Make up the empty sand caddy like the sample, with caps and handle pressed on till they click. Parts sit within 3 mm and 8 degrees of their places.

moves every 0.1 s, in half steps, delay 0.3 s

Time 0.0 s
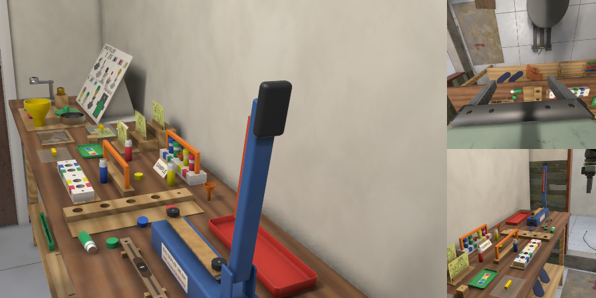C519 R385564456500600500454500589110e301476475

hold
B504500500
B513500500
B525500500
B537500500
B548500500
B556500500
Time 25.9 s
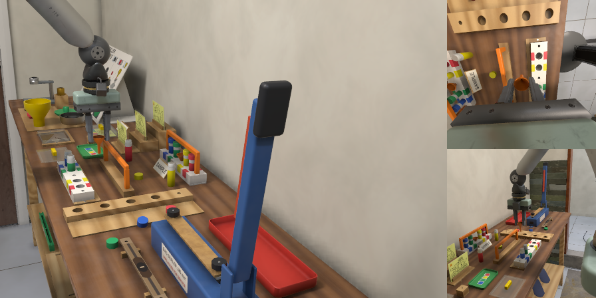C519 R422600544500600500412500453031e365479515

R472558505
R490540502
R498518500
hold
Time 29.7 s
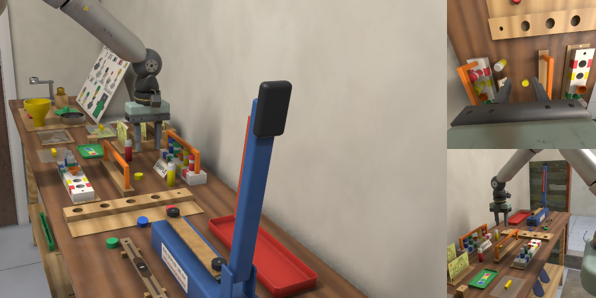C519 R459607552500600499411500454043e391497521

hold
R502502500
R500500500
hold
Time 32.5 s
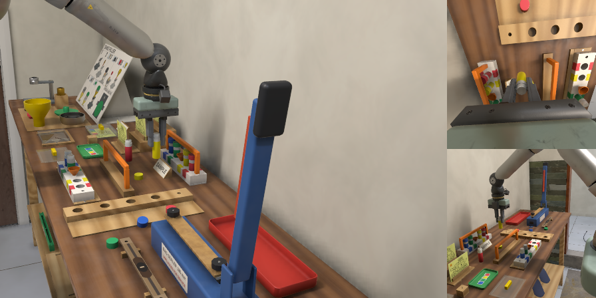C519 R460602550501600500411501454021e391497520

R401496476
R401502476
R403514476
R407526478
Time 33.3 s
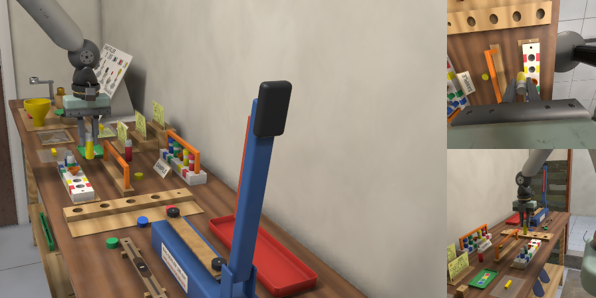C519 R417602540501600500411501454021e362478514

R496528498
hold
R500500500
hold
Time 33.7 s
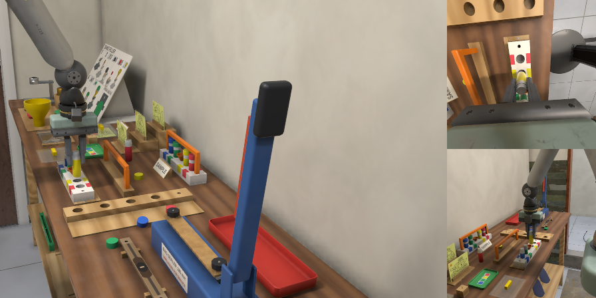C519 R411614538500600500411500454021e366480515

hold
R500504500
R500510502
R500514502
R500518500
R500526500
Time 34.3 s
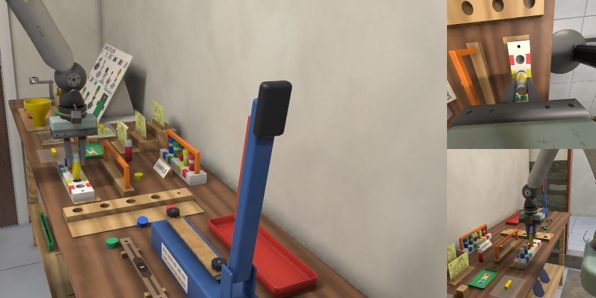C519 R411615538500600500411500454021e367480515

R500532500
R500526500
R500514500
R500506500
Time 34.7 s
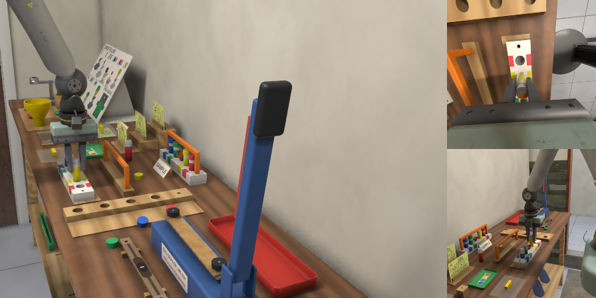C519 R411620538500600500411500454021e371482517

hold
hold
hold
hold
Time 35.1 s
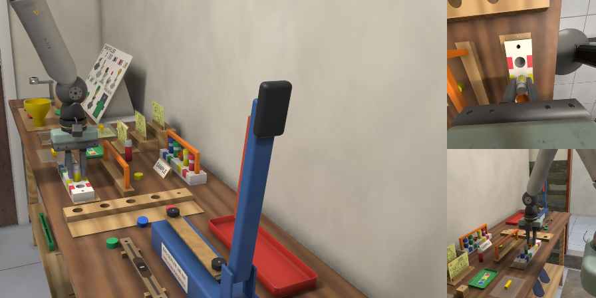C519 R411623538500600500411500454021e374484518

hold
hold
hold
hold
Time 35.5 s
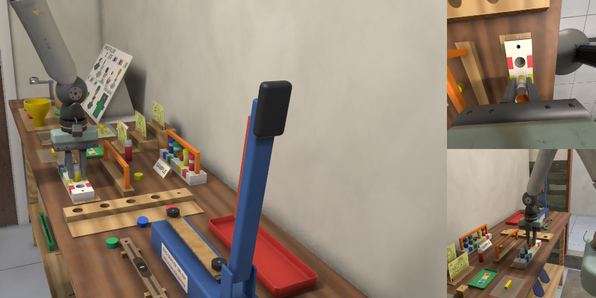C519 R411623538500600500411500454021e374484518

R498500498500500500523
hold
R500500500
hold
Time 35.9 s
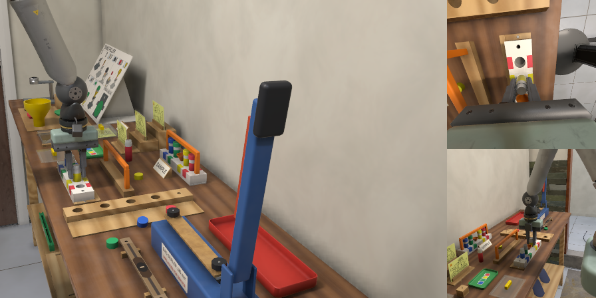C519 R411623538500600500411500454021e374484518

R500494500
R500470500
R500450502
R504446510
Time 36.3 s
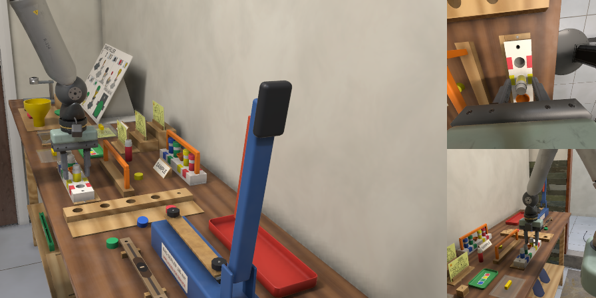C519 R411623538500600500411500454044e374484518

R511454526
R522464555
R530474581
R536482598
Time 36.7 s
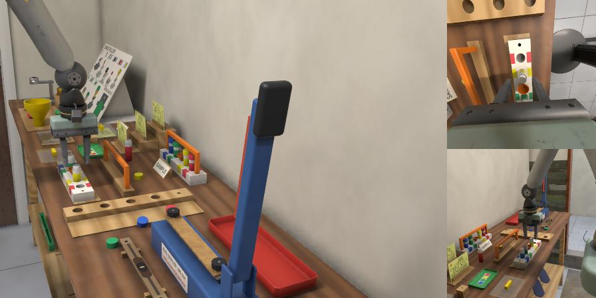C519 R411613540500600500411500454044e367480516

R538488602
R538492602
R538496602
R538498602
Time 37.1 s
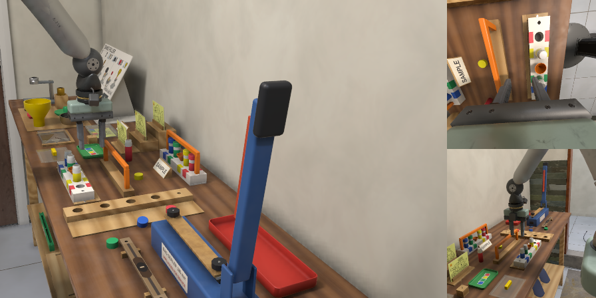C519 R418608558500600500411500454044e368481521

R538500602
R538506600
R534514590
R525522565
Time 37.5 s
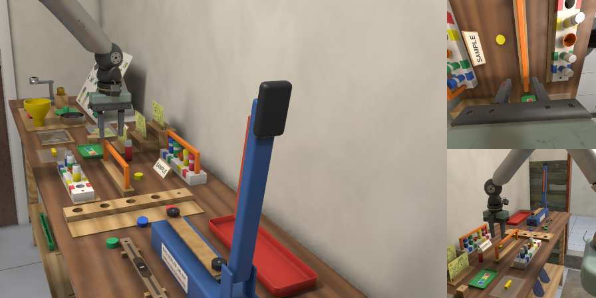C519 R426607580500600500411500454044e376488531

R514524539
R505516516
hold
hold
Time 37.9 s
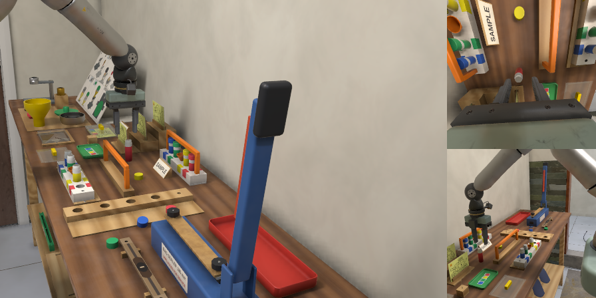C519 R433610597500600500411500454044e383498542

hold
R502518500
R502538500
R502548500
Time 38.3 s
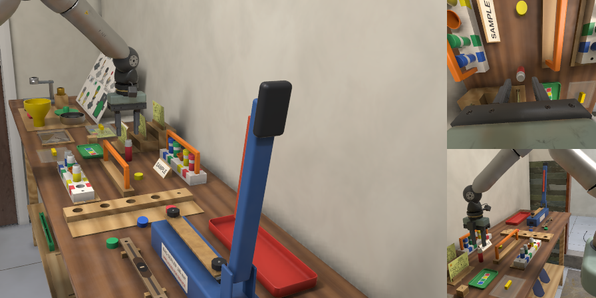C519 R433612599500600500411500454044e384500544

R500546500
R500538502
R500526500
R500512500
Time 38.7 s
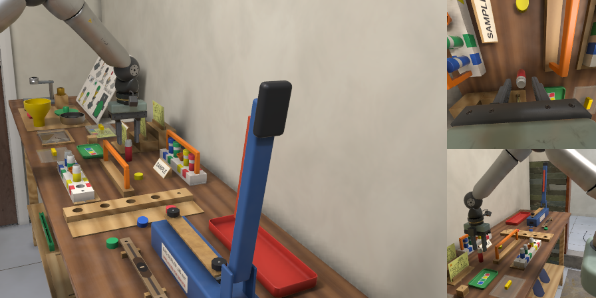C519 R433620598500600500411500454044e387503546

hold
hold
R500500500500500500474
hold
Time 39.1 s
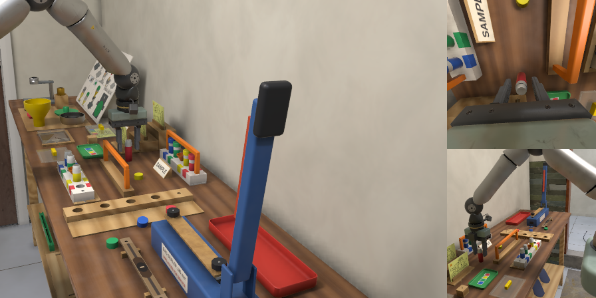C519 R433624599500600500411500454044e389506547

hold
hold
R500496500
R500476500500500500496
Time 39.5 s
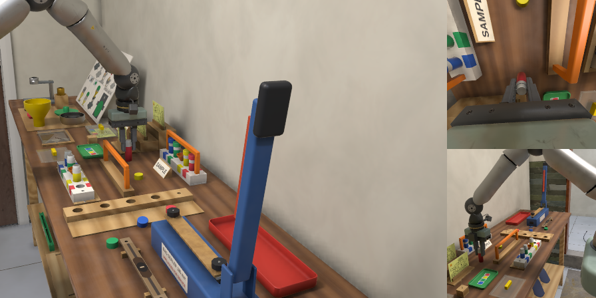C519 R433625599500600500411500454021e389506547

R500450496
R497426484
R491414468
R484420445
R479434425
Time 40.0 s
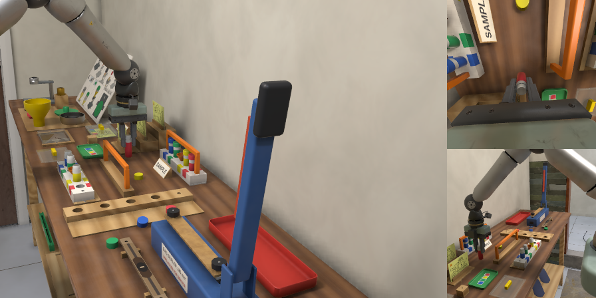C519 R433619598500600500411500454021e387503546

R478448411
R476458405
R474466401
R474470401
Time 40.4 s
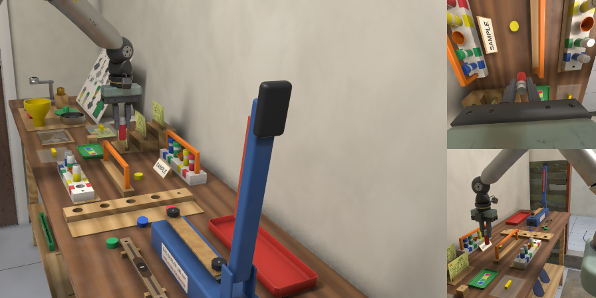C519 R430602587500600501411501454021e378491535

R474474401
R474476401
R472486399
R474502399
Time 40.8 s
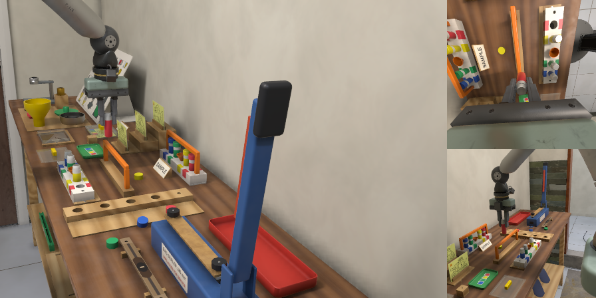C519 R425594565500600501411501454021e367481522

R478530407
R480554419
R484578443
R491590466
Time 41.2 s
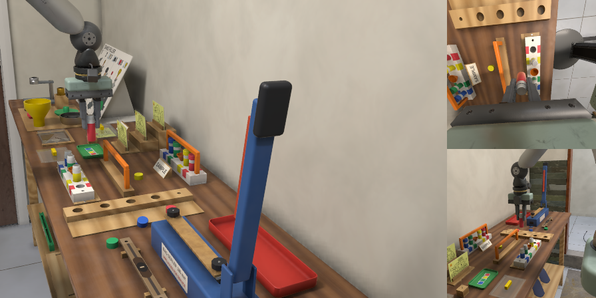C519 R419591543500600501411500454021e355475514

R497578484
R498556494
R498528498
R500508500
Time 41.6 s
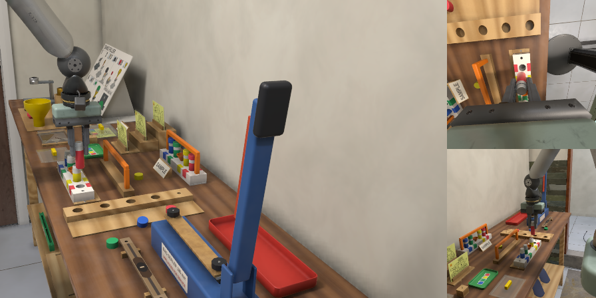C519 R416607530500600500411500454021e362478511

hold
hold
hold
hold
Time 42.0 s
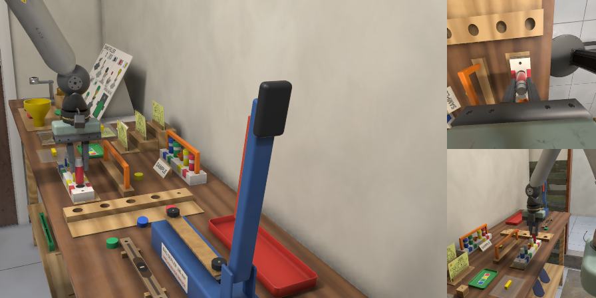C519 R415615529500600500411500454021e368481512

R500504500
R500510500
R500516500
R500518500
R500526500
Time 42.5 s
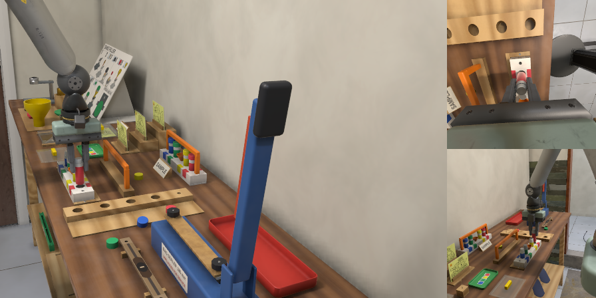C519 R415615529500600500411500454021e369481512

R500532500
R500526500
R500514500
R500506500
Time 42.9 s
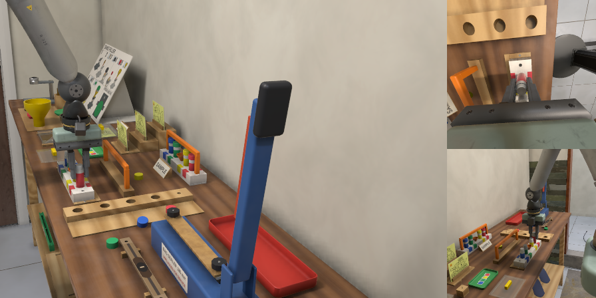C519 R415620529500600500411500454021e373483512

hold
hold
R500500500500500500525
hold
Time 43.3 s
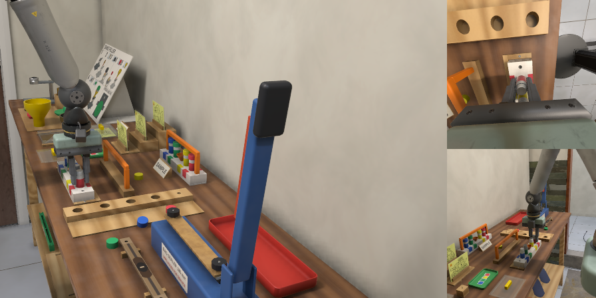C519 R416624529500600500411500454021e376485513

hold
hold
R500496500
R500474500
R500452498e460476498
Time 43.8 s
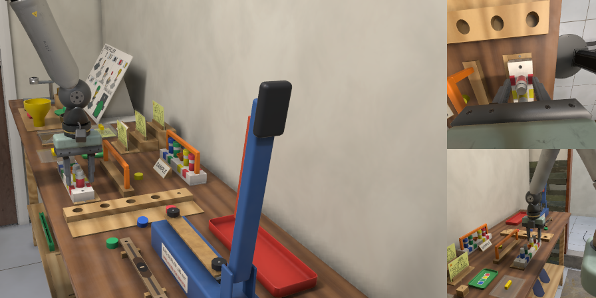C519 R416624529500600500411500454046e376485513

R504448494
R515456489504500502500
R539470470508500504500
R562484451510500504500
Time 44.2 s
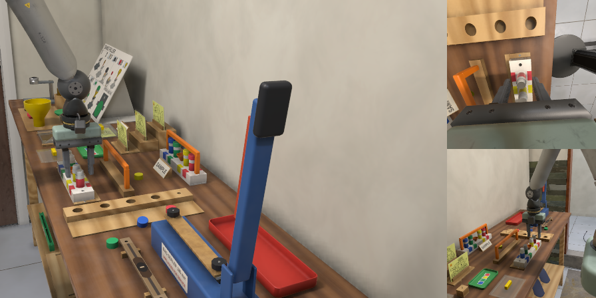C519 R416616529500600500411500454046e371482513

R577498439510500506500
R581506435512500507500
R583512434512500507500
R581514433512500507500
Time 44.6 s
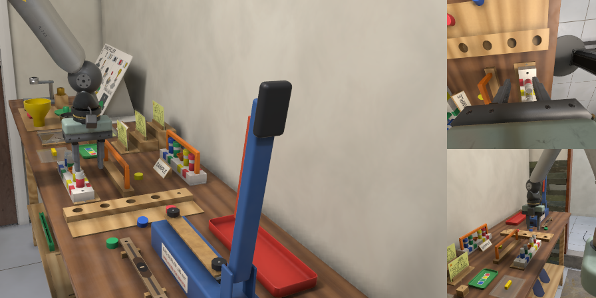C519 R426611521497600506411500454046e370481506

R581516435512500505500
R581518435512500505500
R579524437512500505500
R573530443512500505500
